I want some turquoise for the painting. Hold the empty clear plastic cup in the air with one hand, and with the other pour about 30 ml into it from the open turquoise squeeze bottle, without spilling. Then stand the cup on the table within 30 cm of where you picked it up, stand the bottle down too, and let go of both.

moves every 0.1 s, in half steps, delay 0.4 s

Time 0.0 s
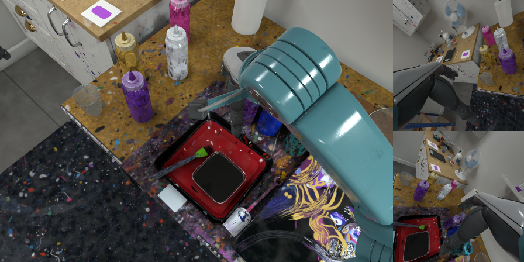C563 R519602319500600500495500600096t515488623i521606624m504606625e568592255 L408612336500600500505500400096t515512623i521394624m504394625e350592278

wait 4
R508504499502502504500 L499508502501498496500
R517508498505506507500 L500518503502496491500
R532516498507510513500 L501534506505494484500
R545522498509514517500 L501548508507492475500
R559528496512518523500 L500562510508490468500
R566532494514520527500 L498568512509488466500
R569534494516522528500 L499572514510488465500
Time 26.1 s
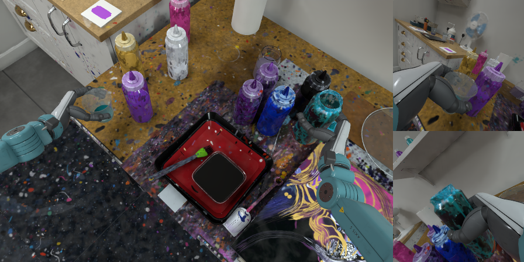C563 R577653345451522584586496551044t514518623i520576624m503577625e576603235 L439673361585546527530500405059t515490624i521416625m504416625e363635270

R500542500 L501518498
R500526500
R498516499497502500500 L498502499
hold
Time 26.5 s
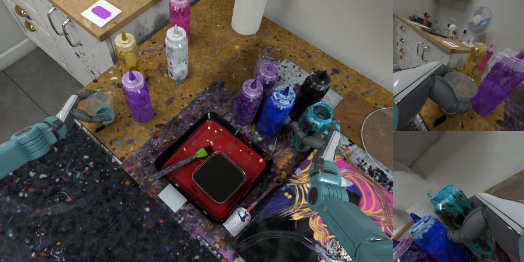C563 R579670346453523585587497549044t514518623i520576624m503577625e571612244 L437685365585546526530500404059t515490624i521416625m504416625e372638270

R500500500
hold
hold
hold
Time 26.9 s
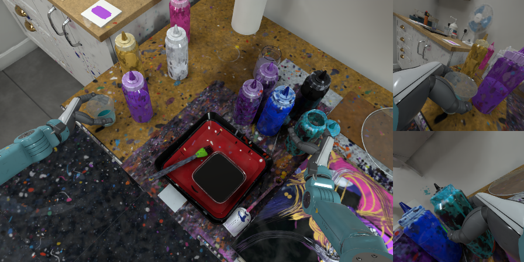C563 R579677346453523585588498548044t514518623i520576624m503577625e568617247 L438687365585546527530500405059t515490624i521416625m504416625e374639269

hold
R501500498500498500500
R501504498
R500508500
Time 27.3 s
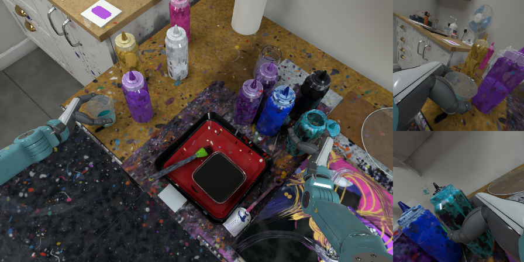C563 R579677347454523586588498548044t514518623i520576624m503577625e568617247 L438687365585546527530500405059t515490624i521416625m504416625e374639269

R498508499
R498498499
hold
hold
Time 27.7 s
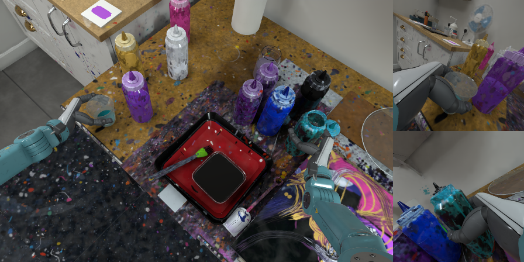C563 R579677346453523585587498549044t514518623i520577624m503577625e568617247 L437687365585546527530500405059t515490624i521416625m504416625e374639269

hold
R500498500
hold
hold
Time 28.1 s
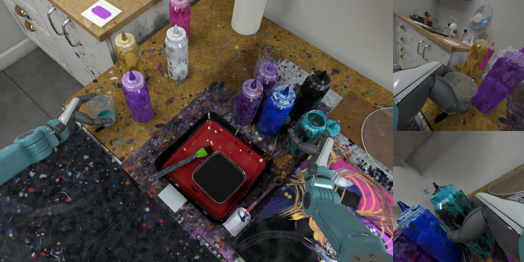C563 R579677346453523585587498549044t515518623i520577624m504577625e568617247 L437687365585546527530500405059t515490624i521416625m504416625e374639269

Rt503536489i500475494m501486496 Lt500496500i500502500
Rt501516498i500489499m500494499 Lt500498500i500501500m500501500
Rt500499500i500500501m500501500 Lt500501500i500499500m500499500
R500500500i500501500 Lt500501500
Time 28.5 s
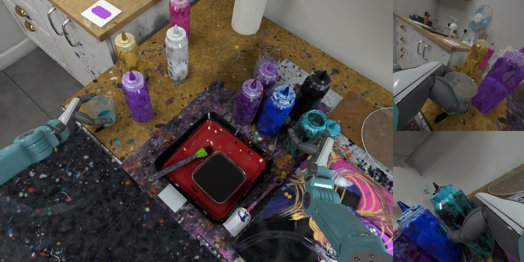C563 R579677346453523585587498549044t515518623i520577624m504577625e568617247 L437687365585546527530500405059t515490624i521416625m504416625e374639269

Rt501500500i500501500m500502500 Lt500502500i500498500m500498500
Rt501500500i500501500m500502500 Lt500502500i500497500m500497500
Rt501497500i500503500m500504500 Lt500505500i500495500m500495500
Rt501489501i500510501m500509500 Lt500510500i500490500m500490500
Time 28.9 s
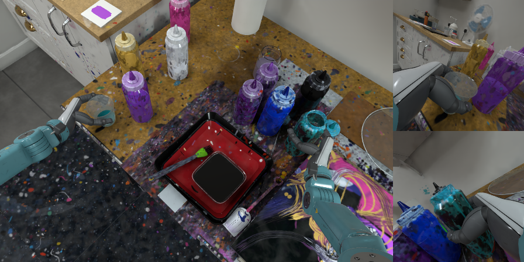C563 R579677346453523585587498549047t514516623i520578625m504578625e568617247 L437687365585546527530500405060t515490624i521416625m504415626e374639269

Rt501482501i501518500m500514500 Lt500514500i500486500m500486500
Rt500481501i501523499m501517500 Lt500516499i500485499m500484500
Rt500483499i501518498m501518500
R500500500i500508499
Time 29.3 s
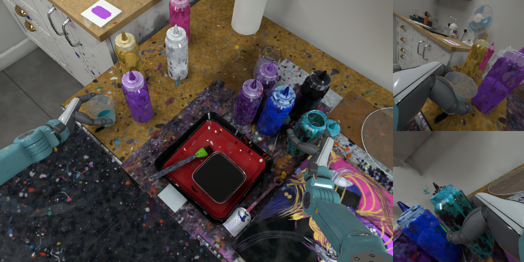C563 R579677346453523585587498549054t515513623i520582625m503582625e568617247 L437687365585546527530500405068t515494624i521411625m504411626e374639269

Rm500507500 Li500499500
hold
hold
Rt500499500
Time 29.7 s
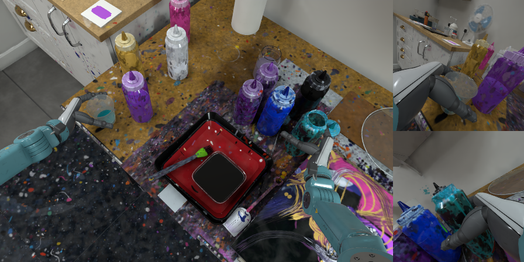C563 R579677346453523585587498549095t515493624i521605624m504599626e568617247 L437687365585546527530500405096t515510624i521395625m504395626e374639269

Ri500499501
hold
hold
R501496496 L496500499
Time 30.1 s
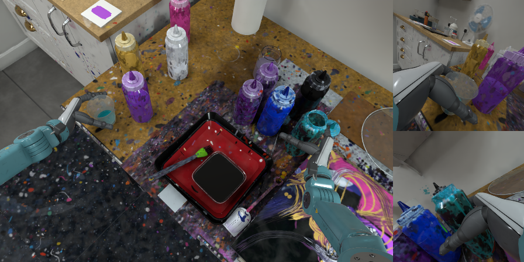C563 R579677346453523585587498549096t515488623i521606624m504606626e568617247 L437687365585546527530500405096t515512623i521395625m504394626e374639269

R504492488 L490498497
R515488471 L479496494
R526486454i501502499 L470494489
R536484436i500502499 L457492486
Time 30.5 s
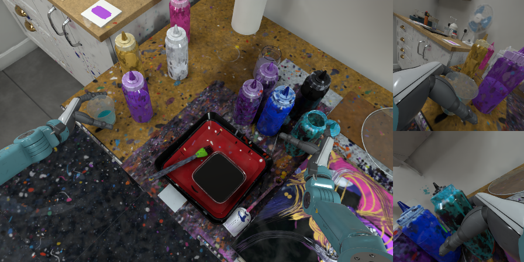C563 R579677346453523585587498549096t515488623i521604625m504606626e568617247 L437687365585546527530500405096t515512623i521396625m504394626e373639269

R541486423 L448492484
R543488421 L437490480
R539494426 L429488477
R529496444 L428488478
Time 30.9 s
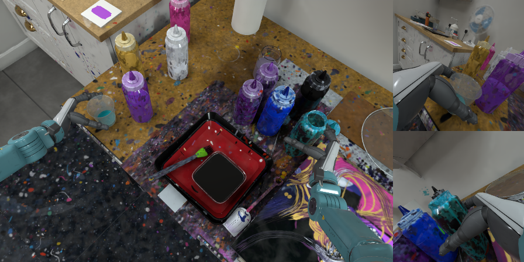C563 R582675341453523585587498549096t515488623i521603625m504606626e571614243 L433686363585546527530500405096t515512623i521396625m504394626e369639268

R520496465 L434488480
R509498482 L448492484
L465494490
L481498495
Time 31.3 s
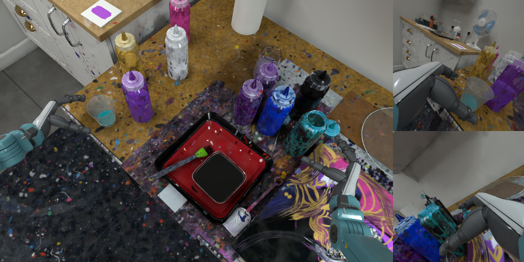C563 R591673325453523585587498549096t515488623i521601626m504606626e575608233 L421684359585546527530500405096t515512623i521396625m504394626e355638264

hold
hold
hold
hold
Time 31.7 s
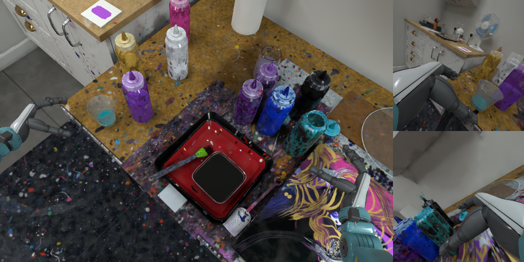C563 R593672320453523585587498549096t515488623i521601626m504606626e576606231 L410682356585546527530500405096t515512623i521396625m504394626e345635260

hold
hold
hold
hold
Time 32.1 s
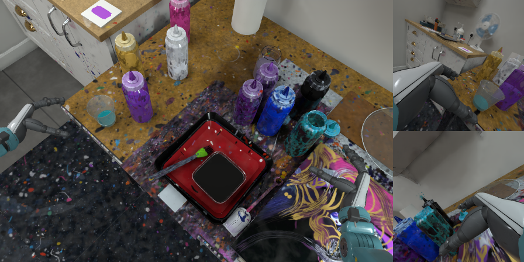C563 R593672320453523585587498549096t515488623i521601626m504606626e576606231 L409682356585546527530500405096t515512623i521396625m504394626e345635260

hold
hold
hold
hold
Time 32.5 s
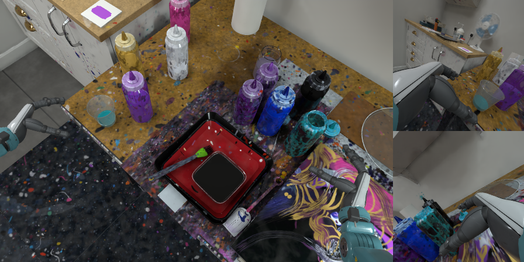C563 R593672320453523585587498549096t515488623i521601626m504606626e576607231 L409682356585546527530500405096t515512623i521396625m504394626e345635260

hold
hold
hold
hold
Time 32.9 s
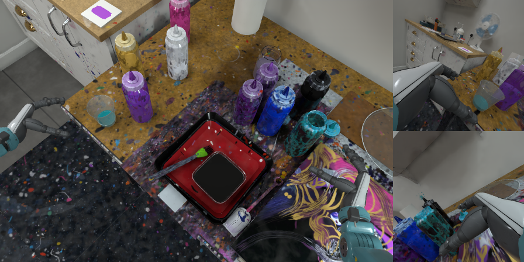C563 R593672320453523585587498549096t515488623i521601626m504606626e576607231 L409682356585546527530500405096t515512623i521396625m504394626e345635260

hold
hold
hold
hold
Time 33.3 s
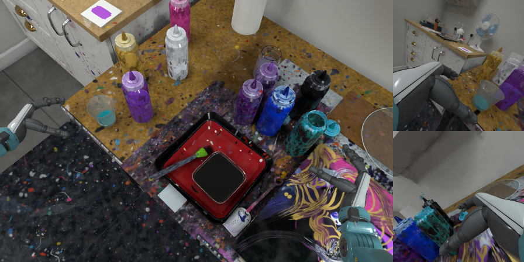C563 R593672320453523585587498549096t515488623i521601626m504606626e576607231 L409682356585546527530500405096t515512623i521396625m504394626e345635260

hold
hold
hold
hold
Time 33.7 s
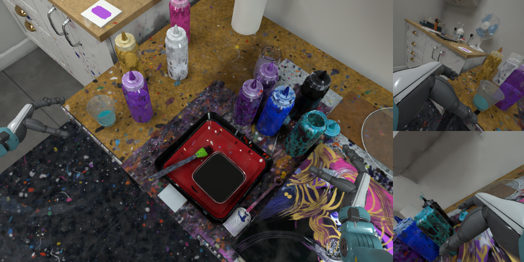C563 R593672320453523585587498549096t515488623i521601626m504606626e576607231 L409682356585546527530500405096t515512623i521396625m504394626e345635260

hold
hold
hold
hold
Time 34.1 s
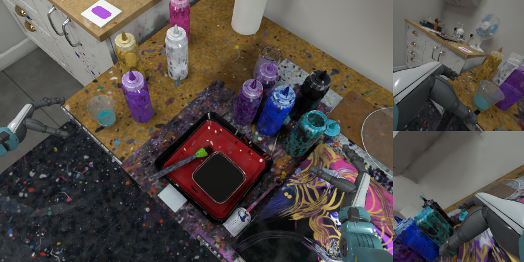C563 R593672320453523585587498549096t515488623i521601626m504606626e576607231 L409682356585546527530500405096t515512623i521396625m504394626e345635260

hold
hold
hold
hold
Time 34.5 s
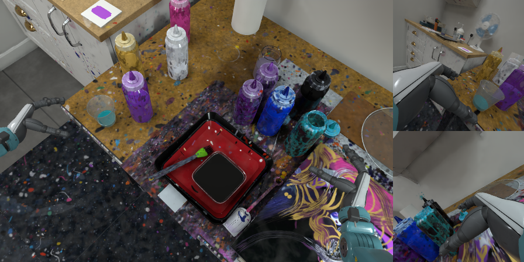C563 R593672320453523585587498549096t515488623i521601626m504606626e576607231 L409682356585546527530500405096t515512623i521396625m504394626e345635260

hold
hold
hold
hold
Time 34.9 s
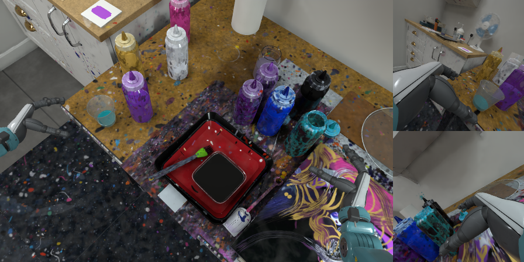C563 R593672320453523585587498549096t515488623i521601626m504606626e576607231 L409682356585546527530500405096t515512623i521396625m504394626e345635260

hold
hold
hold
hold
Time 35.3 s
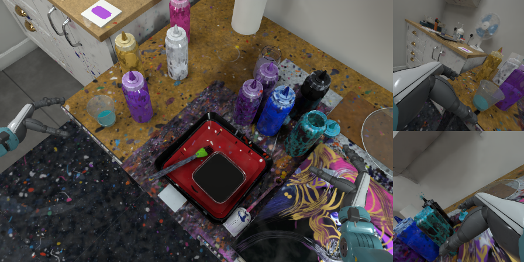C563 R593672320453523585587498549096t515488623i521601626m504606626e576607231 L409682356585546527530500405096t515512623i521396625m504394626e345635260

hold
hold
hold
hold
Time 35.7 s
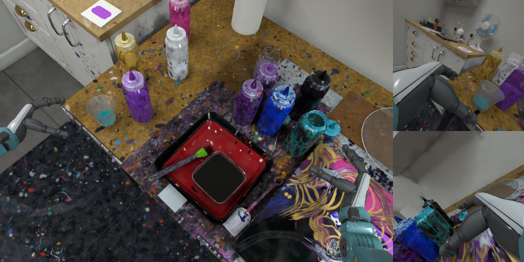C563 R593672320453523585587498549096t515488623i521601626m504606626e576607231 L409682356585546527530500405096t515512623i521396625m504394626e345635260

hold
hold
hold
hold
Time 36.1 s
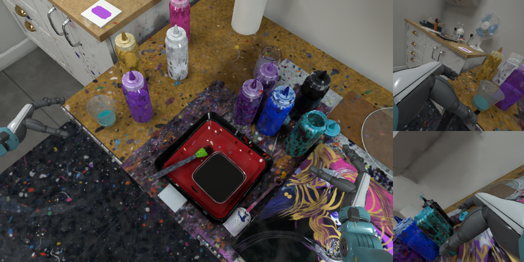C563 R593672320453523585587498549096t515488623i521601626m504606626e576607231 L409682356585546527530500405096t515512623i521396625m504394626e345635260

hold
hold
hold
hold
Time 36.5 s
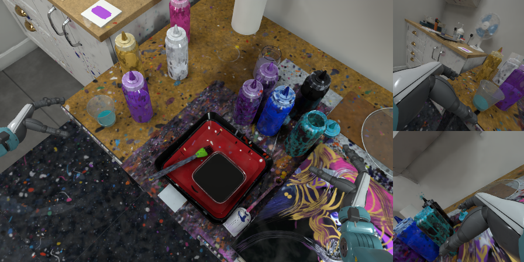C563 R593672320453523585587498549096t515488623i521601626m504606626e576607231 L409682356585546527530500405096t515512623i521396625m504394626e345635260

done
